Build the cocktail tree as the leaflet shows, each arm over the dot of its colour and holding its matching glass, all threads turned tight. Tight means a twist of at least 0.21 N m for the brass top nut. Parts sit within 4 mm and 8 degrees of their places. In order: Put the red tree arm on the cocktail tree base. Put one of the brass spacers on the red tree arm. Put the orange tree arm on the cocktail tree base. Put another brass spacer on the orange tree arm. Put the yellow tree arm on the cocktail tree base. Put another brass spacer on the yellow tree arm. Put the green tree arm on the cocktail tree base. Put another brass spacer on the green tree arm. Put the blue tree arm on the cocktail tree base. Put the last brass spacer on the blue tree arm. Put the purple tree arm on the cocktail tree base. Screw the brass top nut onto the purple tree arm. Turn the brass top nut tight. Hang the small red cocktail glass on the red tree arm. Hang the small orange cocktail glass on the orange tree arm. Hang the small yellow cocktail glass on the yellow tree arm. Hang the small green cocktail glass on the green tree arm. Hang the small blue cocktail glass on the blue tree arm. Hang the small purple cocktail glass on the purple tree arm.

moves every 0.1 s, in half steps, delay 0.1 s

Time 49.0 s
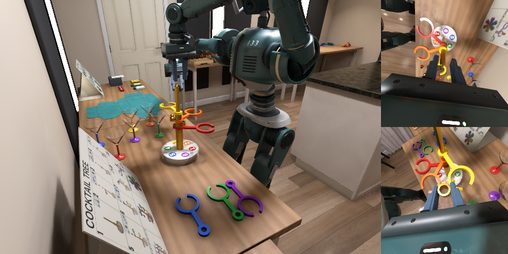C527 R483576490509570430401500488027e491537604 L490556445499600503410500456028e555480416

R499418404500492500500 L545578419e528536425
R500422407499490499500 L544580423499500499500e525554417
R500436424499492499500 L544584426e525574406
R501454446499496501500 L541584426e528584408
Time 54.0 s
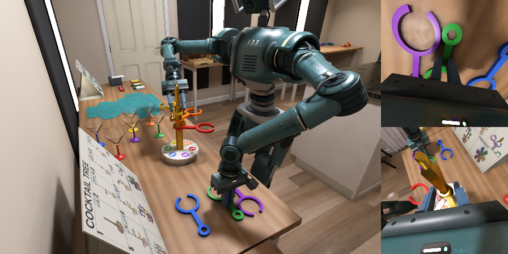C527 R485588454514571431402500480042e469538565 L528644381500600500410500455013e587545369

R495480528 L497464503500508500500
R493468546501498501500 L490444510499524501500
R492464555501494501500 L484434518497542500500
R498470564501488501500 L477434525497556497500
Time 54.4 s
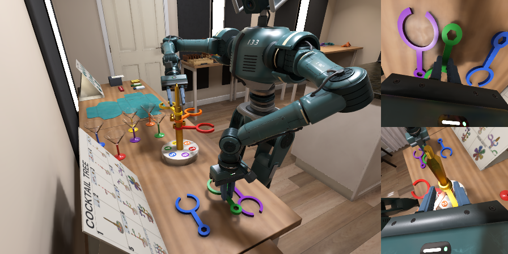C527 R484585459514571431402500479042e470537571 L527638382500600500407500463013e589542369

R505480573503480500500 L474440528497566497500
R512490587504470501500 L471444531497572500500
R518498604506458503500 L470444529497572500500
R520514614507450504500 L470444529497572500500e480474504
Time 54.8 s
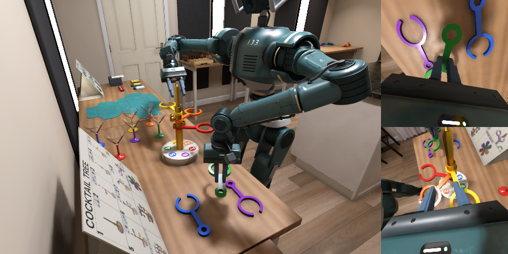C527 R485580477525573436407499462042e476537585 L521623388499600497401500515013e587538369

R518532615510446504500 L469444531496572502500e479474505
R512554610509444505500e528510537 L469446531496572502500e479474505
R505574600510444507500 L470446529497572503500e480474506
R499590589509448508500 L469444531499572501500
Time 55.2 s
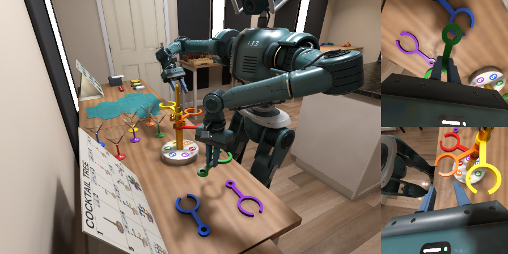C527 R488588501544577454429499430042e484540597 L514611394496600495423500563013e582533370

R496598581509450508500 L469446531499572501500
R494600577507450510500 L469444531497572503500
R494602571506452511500 L471446531499572504500
R494602568505454513500e494516489 L470446532500572503500
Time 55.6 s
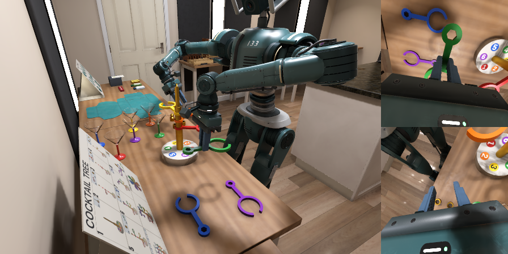C527 R488608518552582477459500409042e485544598 L508600401492600497466500594013e578528371

R494600565503454511500 L469446531500572503500
R493586554502460510500 L467446532500572503500
R497564541502472507500 L469448534502572504500
R498538526502484504500 L470446532502572504500
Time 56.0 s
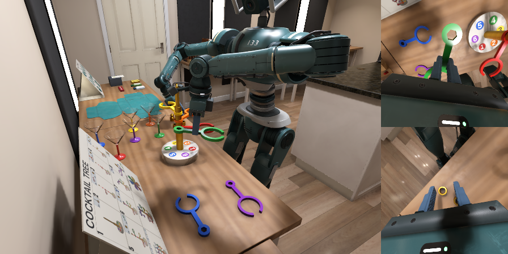C527 R486628531551586494489500401042e485548597 L501588408489599502518500598013e574524373

R499516510500492503500 L471448534502572504500
L471448534500572503500e468480517
L470450535501574501500e465480520
L470450535501574501500
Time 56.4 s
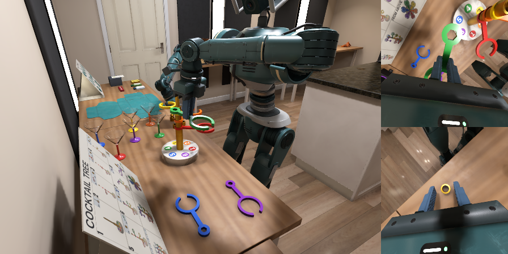C527 R486631533550587497494500400042e484550596 L495577415490599509566500575013e568521375

L470450535503572503500
L470452535503572503500
L470454535501572501500
L472456536500572500500
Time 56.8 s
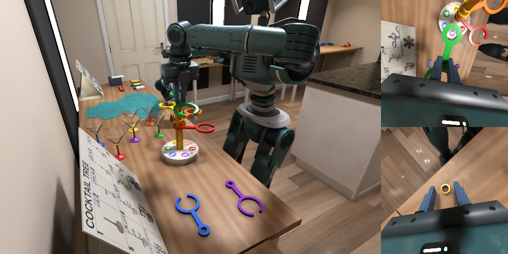C527 R486631533550587497494500400042e485550596 L488566422495599515595500531013e560519380

L472458536500574500500
L470464538500574500500
L470468541500572500500e449486549
L470472541497572500500e450484554
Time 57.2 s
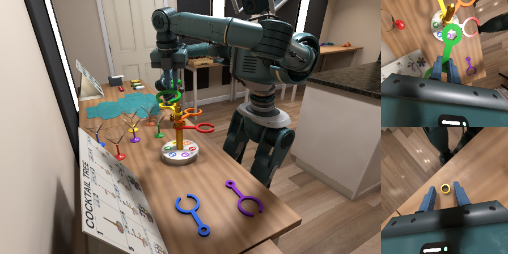C527 R486631533550587497494500400042e485550596 L482558430504599516598500478013e548517388

L469476542496572502500e454488555
L468484544496572504500
L466490545495572506500
L468498546495572506500
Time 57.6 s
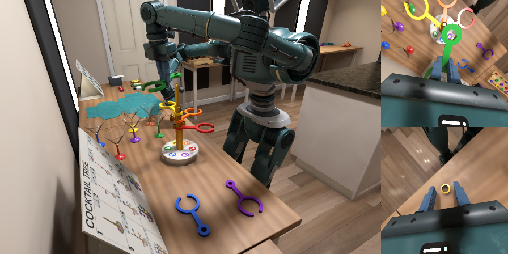C527 R486631533550587497494500400042e485550596 L475553439509599510573500432013e538514400

L466504548495572509500
L466508548496572510500
L465512549498572511500
L468512546498566511500
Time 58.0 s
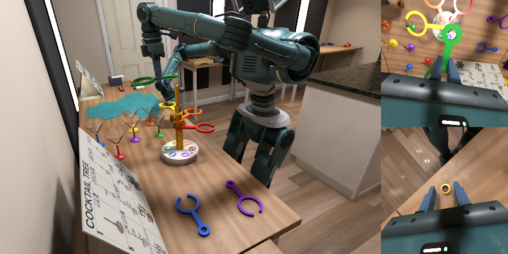C527 R486631533550587497494500400042e485550596 L469554448507600503535500406013e530515412

L473510538499554510500
L482508525499536507500
L492504512
hold
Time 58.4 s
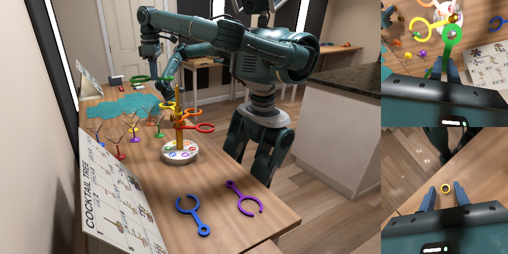C527 R486631533550587497494500400042e485550596 L463556456500600500494500400013e526516419

L501500499500500500500
hold
hold
hold
R501520501 L521498498
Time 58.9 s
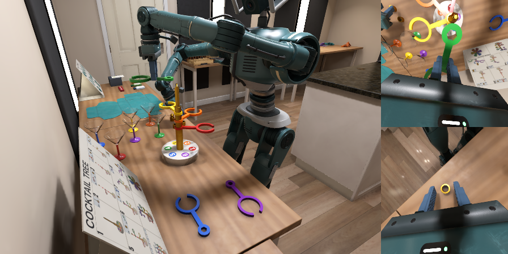C527 R486631533550587497494500400042e485550596 L463556456500600500494500400013e526516419

R503538503 L541500497500502500500
R504546501 L539506496
R504544501 L524514498
R501538501 L508522500500500497500
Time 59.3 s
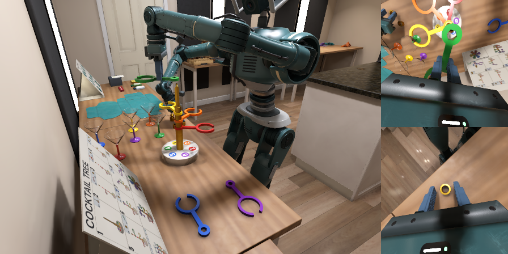C527 R487636534550587497494500400042e484552595 L469556456499600500493500400013e529516413

R500528500500500500460 L501526501
R500514500500500500460 L500526500
R500504500500500500463 L500526500
L500528500
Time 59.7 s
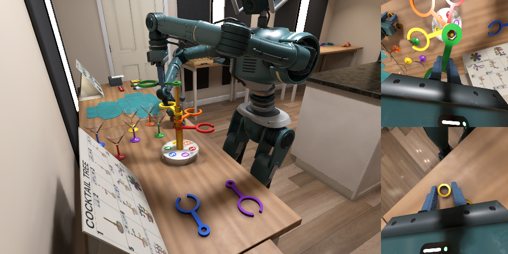C527 R487643534550586497494500400029e483555593 L470562456501600500493500400013e529518411

L500532500
L500546500
L500560500e500522492
L500566500
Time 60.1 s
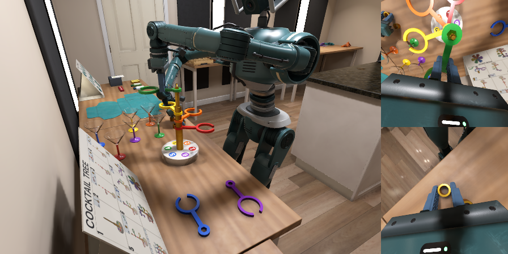C527 R487643534550586497494500400028e483555593 L471569456501600500493500400013e529522410

L500560500
L500546500
L500528500
L500514500
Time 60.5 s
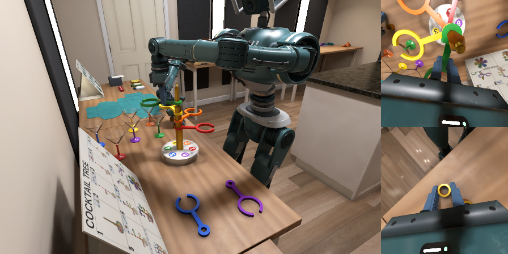C527 R487643534550586497494500400028e483555593 L471582456501600500493500400013e528527409

hold
hold
hold
L500498500500500500515
hold
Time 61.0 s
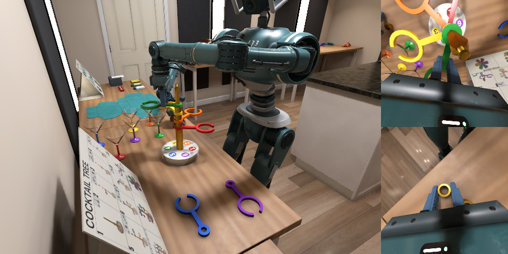C527 R487643534550586497494500400028e483555593 L471584456501600500493500400013e528528408

hold
hold
R500488500 L494490497500496500500
R500466497 L484470493500490500500
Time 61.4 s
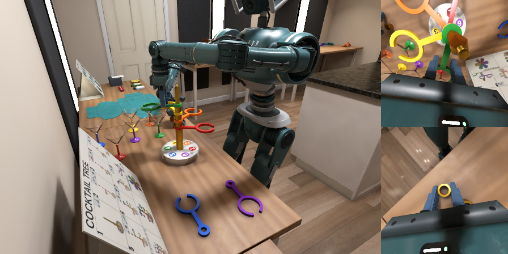C527 R487643534550586497494500400028e483555593 L471583456501600500493500400028e528528408

R501442490500502500500e500472508 L484460485500476500500
R502424480 L492466473500456500500
R502412466501504499500 L504484457500440500500
R498402452501506499500 L514500450500430500500
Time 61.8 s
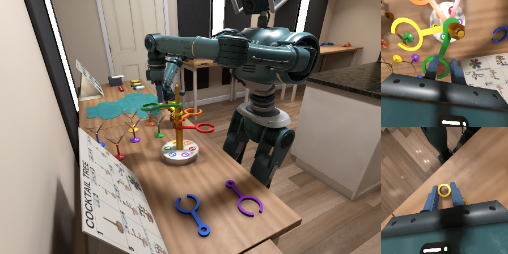C527 R487632532550587497493500400028e483550595 L468577453501600500511500401028e529525409

R495398444500506497500 L521512448500426500500
R494398439499506499500 L521516448500424500500
R492400438499506499500 L519518450500424500500
R491400437500508500500 L518520451500424500500
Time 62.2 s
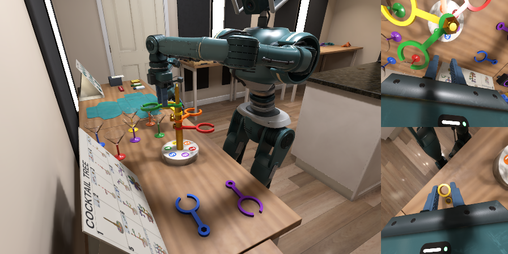C527 R486614522550586495489500401028e481545592 L471578443501600500555500416028e534525401

R488402434500508500500e471466454 L518522451500424500500e530500465
R486406430500508500500e471462446 L518524451500424500500
R485410426500508500500e471466440 L517526453501424501500
R486414421500508500500e472466430 L518528454500424500500
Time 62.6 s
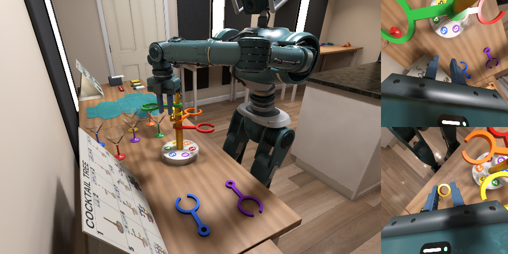C527 R483591506549587492483500401028e475538583 L476583432500600501593500464028e540526393

R483418416500508500500e475464424 L515528454500424500500
R483424413499508501500e479464420 L515528454500424500500
R484428409499508501500 L517528453500424500500
R488432404500508500500 L518530454500424500500
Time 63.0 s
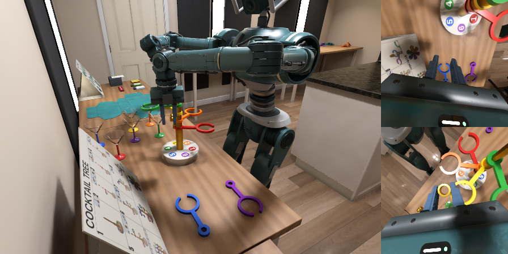C527 R480573489548587489477501403028e470531567 L479589422500600501598500520028e546527387

R494438401500508500500 L517532456500424500500
R501446400500510500500 L515532454500424500500
R504456411499508499500 L517532453500424500500
R506468432499506499500 L518532454500424500500
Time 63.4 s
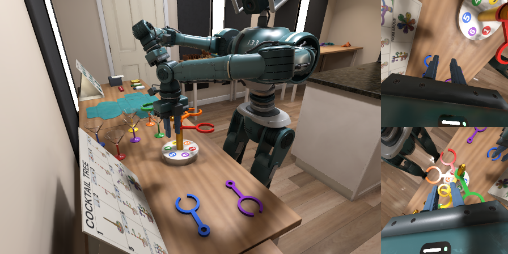C527 R478561470548587487472501404028e468524547 L482595413500600501577500564028e551530383

R504482457 L518532454500424500500
R501492482 L517532456500424500500e521506487
Re503492500 L517532456499424499500
L517532456500424500500
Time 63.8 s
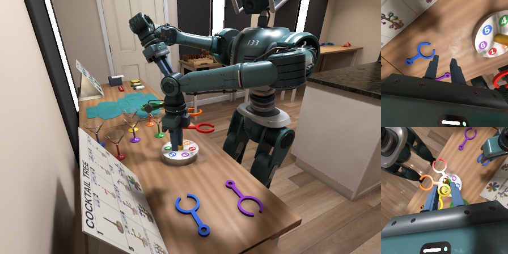C527 R479555457548587485469501405028e470522537 L487603402500600501525500597028e557532379

L518534454500424500500
L520536453500424500500
L518536454500424500500
L518534454500424500500
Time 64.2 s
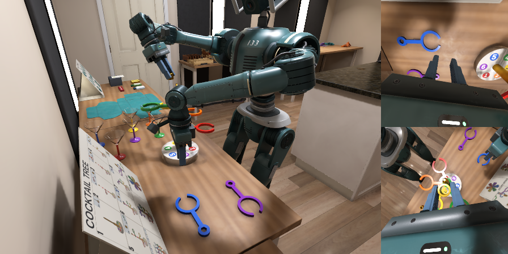C527 R479555457548587485469501405028e470521537 L490609394500600500476500597028e561535376

L518534454500424500500
L518536454500424500500
L520536455500424500500e512510492
L521536454500424500500e514506494
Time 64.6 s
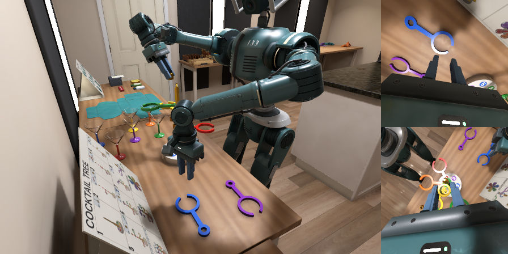C527 R479555457548587485469501405028e470521537 L494617383500600500423500564028e565539374

L518534454500424500500
L518536454500424500500
L518538454500424500500
L520538455500426500500
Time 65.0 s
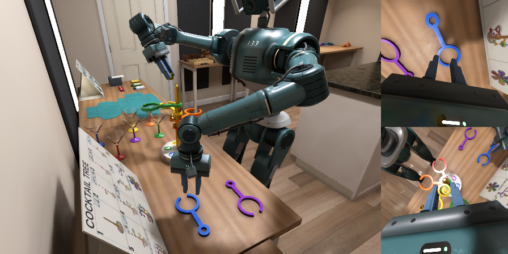C527 R479555458548587485469501405028e470521537 L498624374500600500402500520028e568541373

L518534460500430500500
L516528465500442500500
L509518476500460500500
hold
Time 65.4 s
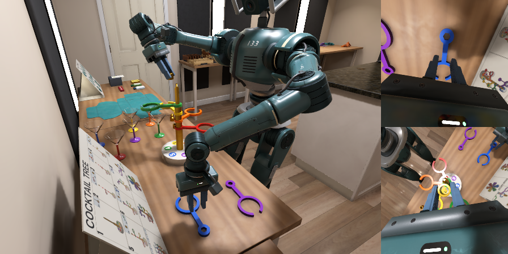C527 R479555457548587485469501405028e470521537 L502632364500600501407500464028e570545373

hold
L500500500
hold
R511500497 L500510500
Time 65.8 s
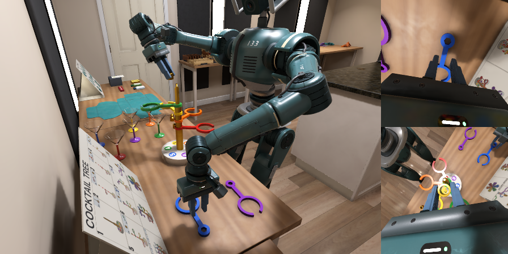C527 R479555458548587485469501405028e470521537 L503633363500600501410500457028e570546373

R528502491 L499526501
R534506487 L500538503
R525512491 L500542503
R514518494 L500538500499498499500
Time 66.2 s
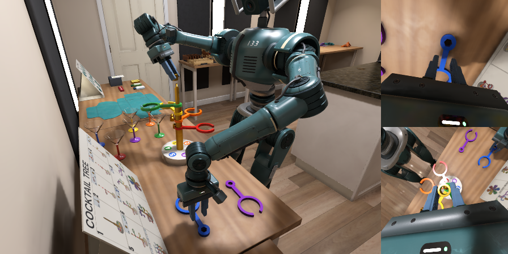C527 R484556456548587485469501405028e470521536 L503639363500600501410500457028e568548374

R504524498 L499530501
R500526500 L499518501499500501472
R500526500499502501500
R500524500 L501502499500500500500
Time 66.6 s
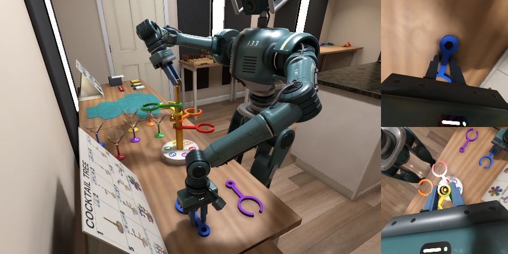C527 R485561455548587485469500405028e470524536 L502644363500600500410500456022e566551375

R500524500500500500500
R500534500
R500548500
R500556500
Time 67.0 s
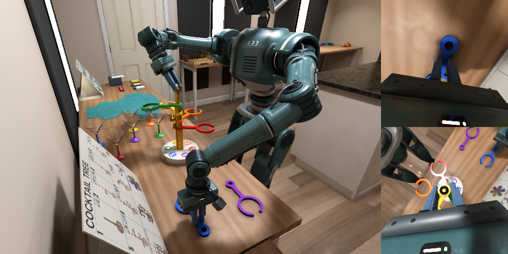C527 R485566455547587484468500405028e469527537 L502644363500600500410500456013e566552375

R500558500
R500548500
R500534500e499510501
R500518500
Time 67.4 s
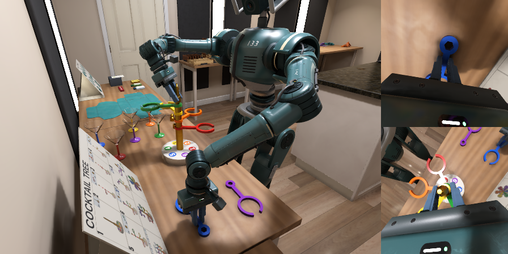C527 R485578455547587484468500405028e468533538 L502644363500600500410500456013e566552375

R500506500
hold
hold
R500500500500500500514
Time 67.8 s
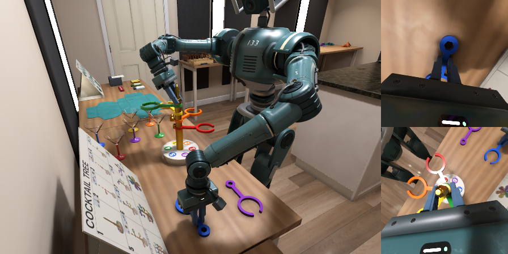C527 R485580455547587484468500405028e468533538 L502644363500600500410500456013e566551375

hold
hold
hold
R496498502 L500496500
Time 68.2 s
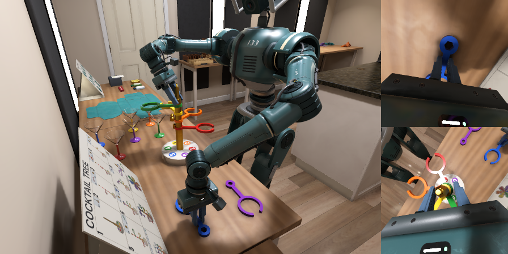C527 R485580455547587484468500405042e468533538 L502644363500600500410500456013e566551375

R479486508 L499476504500506500500
R462470517501498501500 L497454509500514500500
R451464529500496503500 L492438520500532500500
R451468541502492504500 L487436532500550500500
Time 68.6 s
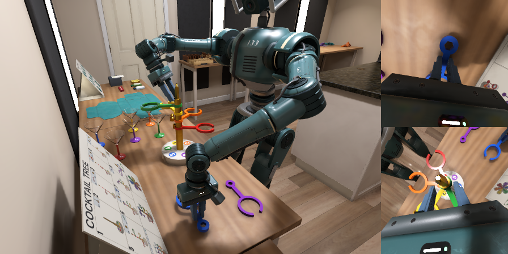C527 R480576458547587485469500405042e468532539 L502638365500600500407500463013e568549374

R458484557502486507500 L484440540500564500500
R470502573503478511500 L483446544501570499500
R475518597503470517500e501494569 L483448547501572499500e493472504
R476526617504462520500e504492583 L483446547500572500500e492470503
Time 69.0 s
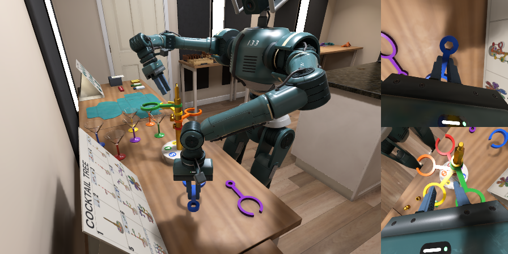C527 R472574471543590492481500402042e468530546 L499626373500600500400500509013e569543373

R478534627502458521500 L485448546500572500500
R480542624499458521500 L485448546500572500500
R486558612499458521500 L483450547501572499500
R492574602499458521500 L482448546500572500500
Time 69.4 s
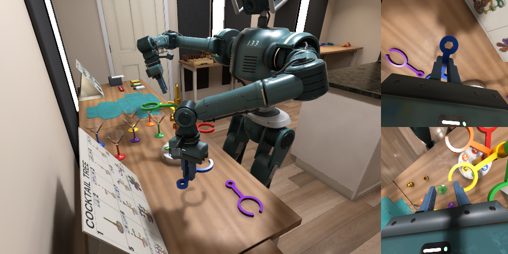C527 R467582497529596503511499401042e469530565 L496614383500600500419500559013e567537374

R502592583498460520500 L482450546500572500500
R509606566494462519500 L485450546500572500500
R516614553492462517500e524534550 L485450546501572499500
R519616547493464516500 L483450547501572499500
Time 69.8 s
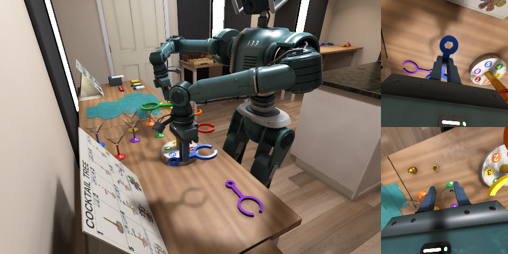C527 R468603514514599506540500408042e475538582 L492604393500600500461500592013e564533375

R518614542492466514500 L483452544500572500500e475474515
R518610539492468514500 L483452544500572500500
R515588531492474512500 L485452546500574500500
R511562521493482507500 L483452547500574500500
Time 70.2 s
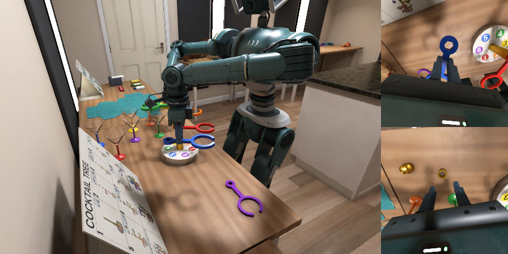C527 R472624522503600503560500420042e480545590 L489594401500600500506500600013e559528378

R505532510 L483452547500572500500
L485452546500572500500
R500500500501500501500 L485452546500572500500
L483454547501572499500
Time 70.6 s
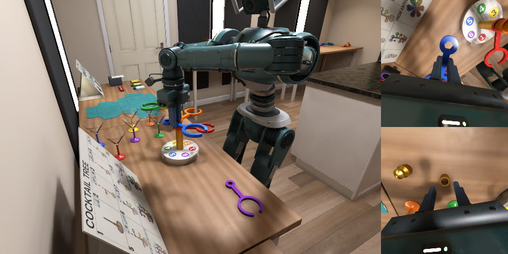C527 R474632525500600500566500425042e482548593 L485583412500600500562500578013e554525382

L483454547501572499500
L483454547500572500500
L483454547500572500500
L483454547500572500500e474476531
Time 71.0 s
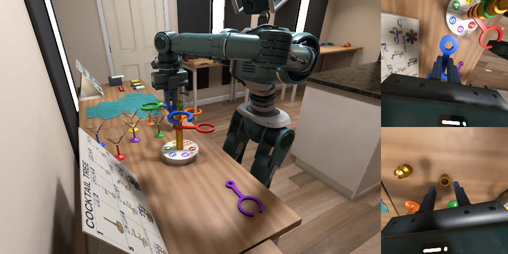C527 R474632525499600500566501425042e481548593 L481573422500600500593500536013e548522387

L485454549500572500500
L483454550500574500500
L485456551500574500500
L485458551500570500500
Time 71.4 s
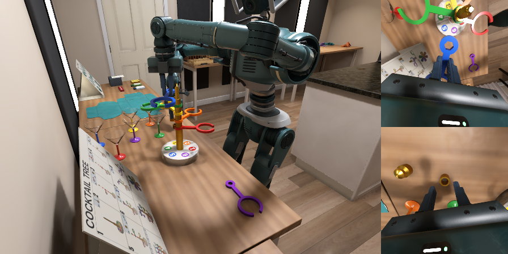C527 R474632525499600500566501425042e481548593 L478564432500600500599500489013e542517393

L487464543500558500500
L490472531500546500500
L495486517500526500500
hold
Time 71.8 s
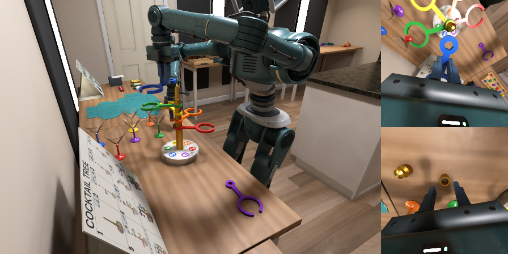C527 R474632525499600500566501425042e481548593 L475556441500600500584500446013e537515400

hold
L500500500
R500504500 L502500504
R501520501 L512500517
R503536500 L524500530
